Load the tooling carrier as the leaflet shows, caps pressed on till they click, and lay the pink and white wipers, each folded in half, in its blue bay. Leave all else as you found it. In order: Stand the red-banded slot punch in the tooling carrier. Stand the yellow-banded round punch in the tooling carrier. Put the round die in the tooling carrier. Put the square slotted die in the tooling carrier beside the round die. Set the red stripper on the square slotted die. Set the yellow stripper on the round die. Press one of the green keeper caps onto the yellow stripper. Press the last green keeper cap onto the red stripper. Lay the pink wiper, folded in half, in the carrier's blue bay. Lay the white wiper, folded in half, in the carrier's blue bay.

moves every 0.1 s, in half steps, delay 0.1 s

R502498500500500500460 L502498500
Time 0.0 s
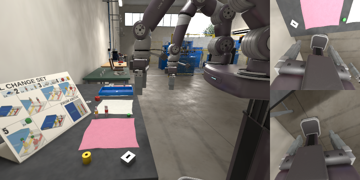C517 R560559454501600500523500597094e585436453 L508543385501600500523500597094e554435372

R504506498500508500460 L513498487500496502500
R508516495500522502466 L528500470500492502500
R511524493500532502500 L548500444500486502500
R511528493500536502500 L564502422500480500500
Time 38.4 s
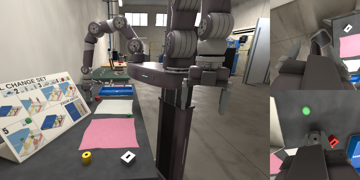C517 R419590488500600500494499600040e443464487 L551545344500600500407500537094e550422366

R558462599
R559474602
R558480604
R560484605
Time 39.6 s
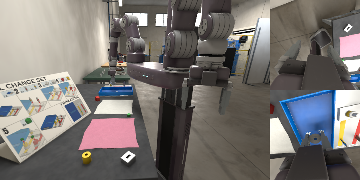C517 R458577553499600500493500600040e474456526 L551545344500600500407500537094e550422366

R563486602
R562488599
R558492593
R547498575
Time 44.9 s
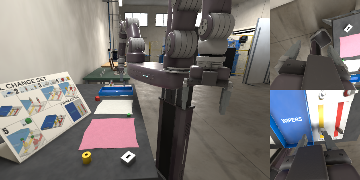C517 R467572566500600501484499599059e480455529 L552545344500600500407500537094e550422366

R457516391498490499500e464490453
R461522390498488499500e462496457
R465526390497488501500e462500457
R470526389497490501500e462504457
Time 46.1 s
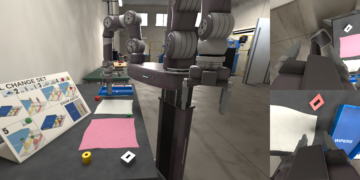C517 R450585495500600501462499592059e462459490 L551545344500600500407500537094e550422366

R500510381498490499500e491510412
R505508381498490499500e465504409 Le501500503
R509506382500488500500e470502402
R509504382500488500500e492504393 Le501500504
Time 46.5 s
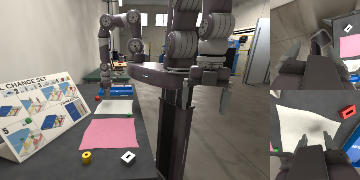C517 R452588474501600501456500590059e454460470 L552545344500600500407500537094e550422366

R509500382497490501500e510500395
R517500383496490501500e518502398 Le501502504
R521498384496490501500e528500404
R524498385497488501500e539500410
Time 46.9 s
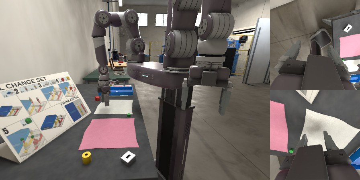C517 R454588450500600501449499586059e458461449 L551545344500600500407500537094e550422366

R527496389498488499500e543500418
R529498389498490499500e547504428
R531496386498490499500e558504440
R533494384498488499500e563506448
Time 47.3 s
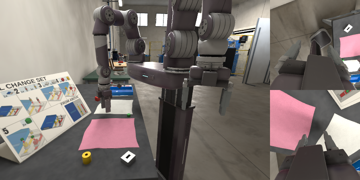C517 R460588427500600501443500582059e466461431 L551545344500600500407500537094e550422366

R539492386498488499500e561508454 Le501502503
R544494390498490499500
R546496391498490499500
R548500392498490499500
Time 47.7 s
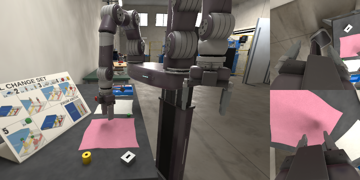C517 R467587404500600501437499577059e478463421 L552545344500600500407500537094e550422366

R549500394498490499500
R551500395496488499500
R553502396497488497500
R556504397499490497500
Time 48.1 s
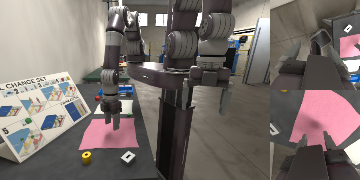C517 R477587382499600501431499572059e486469412 L551545344500600500407500537094e550422366

R556506399498490499500
R555506401498490499500
R555506407498490499500
R547506421498492499500
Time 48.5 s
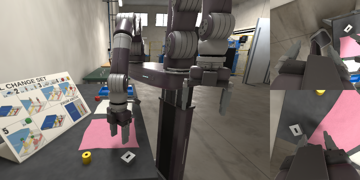C517 R488589361500600501426499567059e494479404 L551545344500600500407500537094e550422366

R536506443498494499500
R520502467
R509500486496498499500
hold
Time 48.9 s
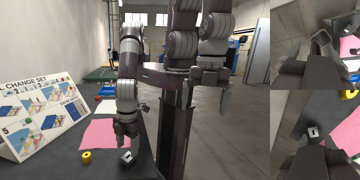C517 R494589350500600501424499565059e497485401 L551545344500600500407500537094e550422367

hold
hold
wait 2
R501500504
R500500506
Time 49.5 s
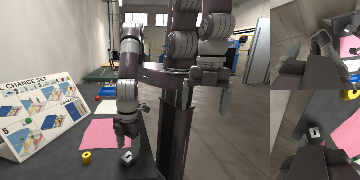C517 R494590350500600500423500564059e497485401 L551545344500600500407500537094e550422366

hold
hold
hold
R502512501500498500500
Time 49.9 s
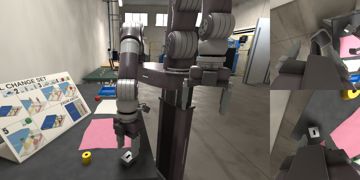C517 R494590350500600500423500564059e497485401 L551545344500600500407500537094e550422366

R503528499500496500500
R502538501
R500536500
R499528502
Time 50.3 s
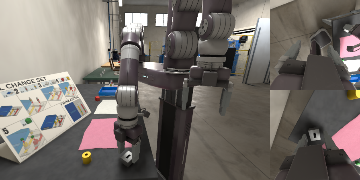C517 R494597350500600500422500563059e497491400 L551545344500600500407500537094e550422367

R499516502
R501506503
hold
hold
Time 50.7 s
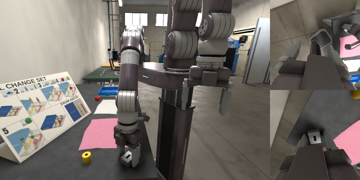C517 R494599350500600500422500563059e497493400 L551545344500600500407500537094e550422367

hold
R499500502500500500460
R499500502500500500460
R499498502500500500460
hold
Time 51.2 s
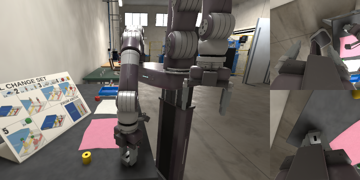C517 R494599350500600500422500563036e497494400 L551545344500600500407500537094e550422366

R496490511
R487478529500502500500
R476470555500506500500
R463472584500508500500
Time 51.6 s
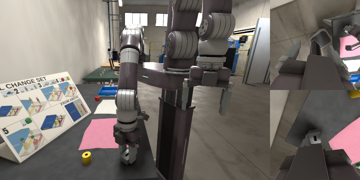C517 R492596355500600500423500564036e496487402 L551545343500600500407500537094e550422367

R454478603502510501500
R452484608502510501500
R452488608502510501500
R452490610502510501500
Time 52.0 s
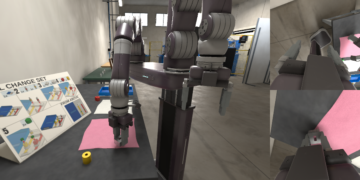C517 R484593374500600499427501569036e489474410 L551545344500600500407500537094e550422366

R452490610502512501500
R452490610502512501500
R452492610502510501500
R452494610502510501500
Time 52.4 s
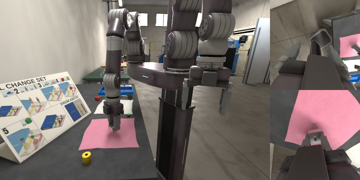C517 R474591396500600500433501574036e480467419 L551545344500600500407500537094e550422366

R454494611502510501500
R454494611502512501500e454486562 Le501500498
R455494612502512501500e461492577 Le501500496
R457494612500510500500e470494589 Le501500496
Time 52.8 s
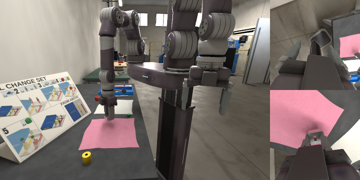C517 R464591419500600500439500579036e470464432 L551545343500600500407500537094e550422366

R460494615500510500500e475496597 Le501500496
R462494616500510500500e483498600 Le501500496
R465494615502510501500e479496592
R468492618502512501500e471494585
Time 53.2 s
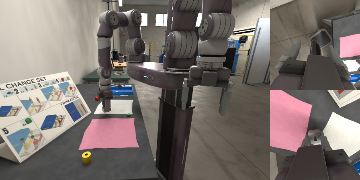C517 R457590442500600499445501583036e466463452 L551545344500600500407500537094e550422365

R472492620502512501500e464490583 Le500500506
R474490618500510500500
R481490617501510498500
R483486617502512501500
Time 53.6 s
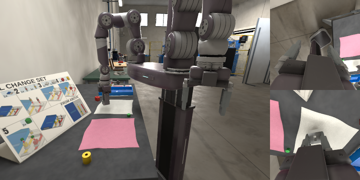C517 R452589466500600499451501587036e456461470 L551545344500600500407500537094e550422366

R491484620504512501500
R496480622504510501500
R501480621504510499500
R506480619503510499500
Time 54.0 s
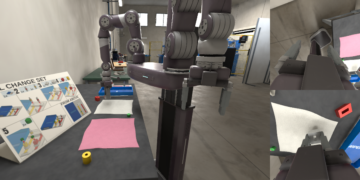C517 R451586490499600499458501591036e458459491 L551545344500600500407500537094e550422366

R508478618503510499500
R512476619503512499500
R516476621503512499500
R520476620503510499500
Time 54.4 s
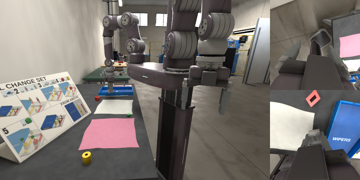C517 R454582513500600499466501594036e460454512 L551545344500600500407500537094e550422366

R518478602503508499500
R513484575503506499500
R510488555503506499500
R509488546
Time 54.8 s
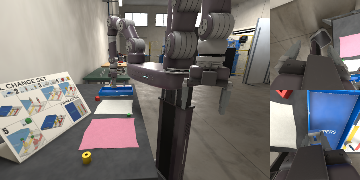C517 R457579532500600499471501596036e463452526 L551545344500600500407500537094e550422366

R509486546503504499500
R512486555501506498500
R518482579500508500500e536496534 Le499500502
R523478602499510502500
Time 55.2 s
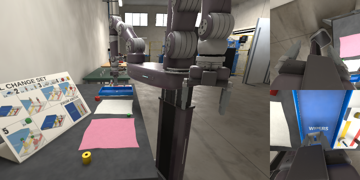C517 R460577542501600501474499597036e467450533 L551545344500600500407500537094e550421364

R524474615499510504500
R527472618499510502500
R529480613501510498500
R528482612503512499500
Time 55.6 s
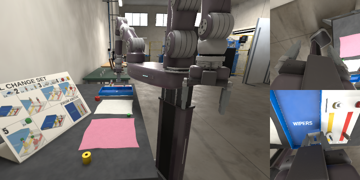C517 R465573566500600499481501598036e477452539 L552545344500600500407500537094e550422366

R526484611503512499500
R526488611503510499500
R526496611503510499500
R522508597502510501500
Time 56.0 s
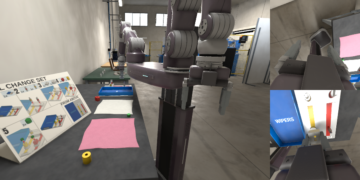C517 R471570592500600499490501599036e483461546 L551545344500600500407500537094e550422366

R516522567502508501500
R508526537
R503522514
R501514503
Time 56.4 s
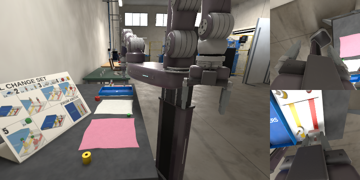C517 R474575602500600499493501600036e485472551 L552545344500600500407500537094e550422366

R501508498
R499504497
R499502497
R499500497
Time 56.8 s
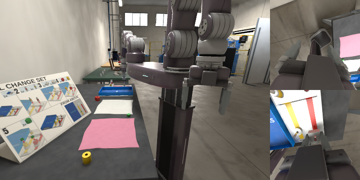C517 R474578602500600500493500600036e485473551 L552545344500600500407500537094e550422366

hold
hold
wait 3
R499496496
hold
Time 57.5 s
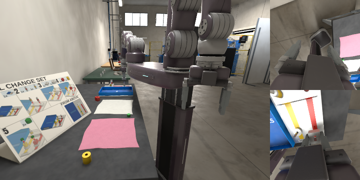C517 R474578602500600500493500600036e485473551 L552545344500600500407500537094e550422366

R499496496
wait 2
R501506498500502500500
R503516499
R503520499
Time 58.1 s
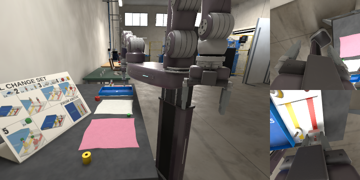C517 R474579601500600500494500600036e485475552 L552545344500600500407500537094e550422366

R501518498
R501518498
R501520498
R501530498
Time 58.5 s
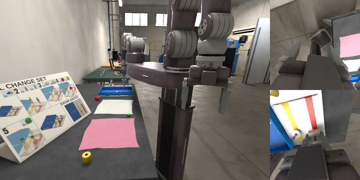C517 R474584602500600499494501600036e485479553 L551545344500600500407500537094e550422366

R499538497
R499542497502500501500
R499534497
R499522497
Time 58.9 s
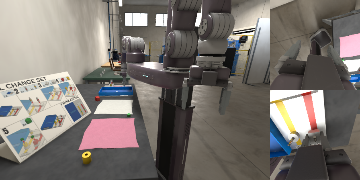C517 R474593602500600500494500600036e485486554 L552545344500600500407500537094e550422366

R499514497
R499510497
R499508497
hold
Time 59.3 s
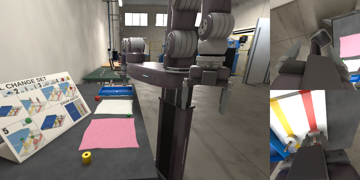C517 R474596602500600500494500600036e485488554 L552545344500600500407500537094e550422366

hold
hold
R499498497500500500518
hold
hold
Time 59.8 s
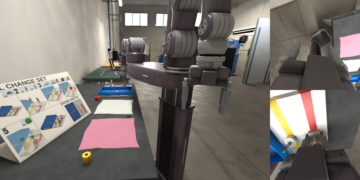C517 R474596602500600500494500600054e485489554 L552545344500600500407500537094e550422366

hold
R501484498
R501460498500504500500
R496430492500508500500
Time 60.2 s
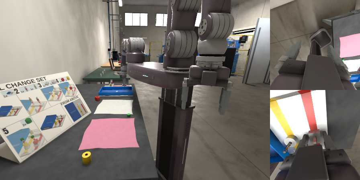C517 R474593602500600500495500600054e485486554 L551545344500600500407500537094e550422366

R488404485500514500500
R475406463500520500500
R457430436498522499500
R445460412498520499500
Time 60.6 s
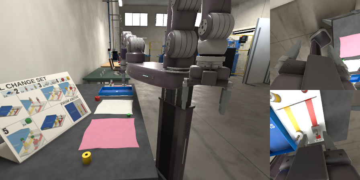C517 R471577597500600501506499600054e482467549 L552545344500600500407500537094e550422366

R442484401498520499500
R447498394498520499500
R448504392497522501500
R450506391499522502500
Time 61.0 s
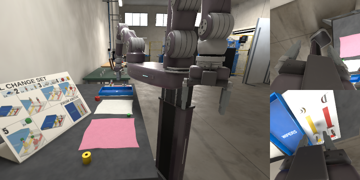C517 R459574577501600501520499598054e473457541 L551545344500600500407500537094e550422366

R453506389500522500500
R453508389498520499500
R454508392497520501500
R455510390497520501500
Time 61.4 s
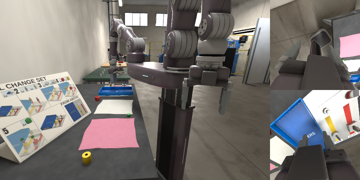C517 R448576552501600501537499593054e462453532 L551545344500600500407500537094e550422366

R455510390497522501500
R455512390497522501500
R455512390499520502500
R455516390499520502500
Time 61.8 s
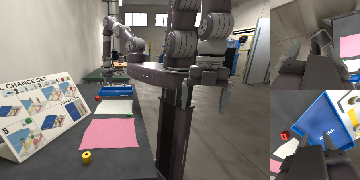C517 R440578533500600500549499587054e450453520 L551545344500600500407500537094e550422366

R454520392500520500500
R454524398498520499500
R453530406500520500500
R462530423500516500500
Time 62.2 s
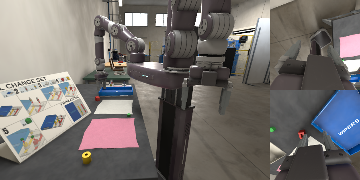C517 R429584510500600500562500578054e439457505 L551545344500600500407500537094e550422366

R473524446500512500500
R481514470
hold
R496500499
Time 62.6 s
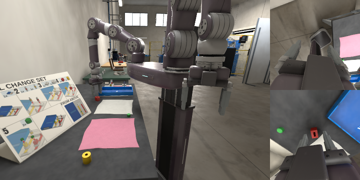C517 R425587502500600500566500575054e434460499 L551545344500600500407500537094e550422366

hold
hold
R504516495500500500496e503516497 Le501500498
R507532492500502500500
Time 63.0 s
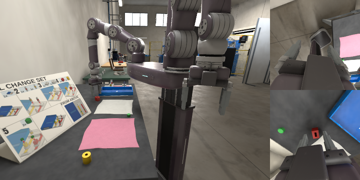C517 R425589502500600500566500575054e434462499 L551545344500600500407500537094e550422366

R507542492
R503542497
R500534500
R502520501
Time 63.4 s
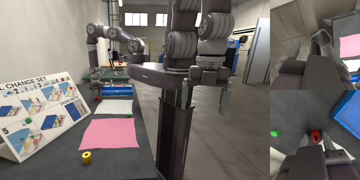C517 R426597501501600500567500574050e431470499 L551545344500600500407500537094e550422366

R503508499
hold
hold
hold
hold
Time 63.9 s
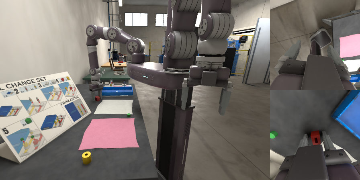C517 R426599501500600500567500574050e431471499 L551545344500600500407500537094e550422366

hold
R503500503
hold
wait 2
R500498500500500500460
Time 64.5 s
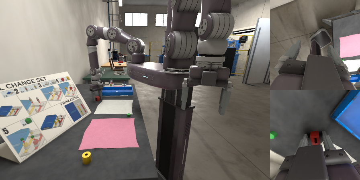C517 R426599501500600500567500574050e431471500 L551545344500600500407500537094e550422366

R500498500500500500460
R502498501500500500462
hold
R504484501500498500500
